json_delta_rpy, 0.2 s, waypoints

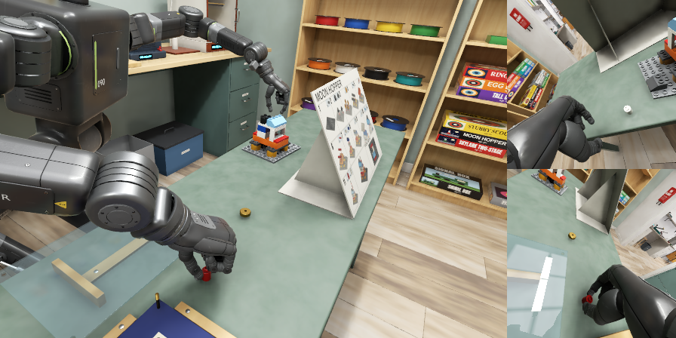R 433 -414 783, 0 0 -100, 84 54 0, 3, tips 15 34 124, 16 60 125, 7 43 72, -9 40 64, -21 39 58. L 577 369 821, 0 0 -100, -98 21 0, 17, tips 15 -25 124, 15 -69 125, 6 -44 74, -10 -40 66, -21 -39 60. Base. Camera 492 -760 1173, 1 87 -49, 100 3 8

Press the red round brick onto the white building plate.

{"right": {"position": {"x": 3.0, "y": 11.8, "z": 27.1}, "rotation": {"roll": -0.1, "pitch": 0.0, "yaw": -0.8}, "grip": 0.00, "thumb": {"thumb_x": 1.0, "thumb_y": 11.0, "thumb_z": -2.9}, "index": {"index_x": 1.0, "index_y": -10.4, "index_z": -3.0}, "middle": {"middle_x": 0.0, "middle_y": 0.0, "middle_z": -2.9}, "ring": {"ring_x": 0.0, "ring_y": 0.0, "ring_z": -2.9}, "little": {"little_x": 1.0, "little_y": 0.5, "little_z": -2.9}}, "left": {"grip": 0.18, "thumb": {"thumb_x": 0.1, "thumb_y": 0.2, "thumb_z": 0.0}, "index": {"index_x": -0.2, "index_y": -0.3, "index_z": 0.0}, "middle": {"middle_x": 0.1, "middle_y": 0.0, "middle_z": 0.3}, "ring": {"ring_x": 0.0, "ring_y": -0.1, "ring_z": 0.0}, "little": {"little_x": 0.4, "little_y": -0.2, "little_z": -0.8}}}
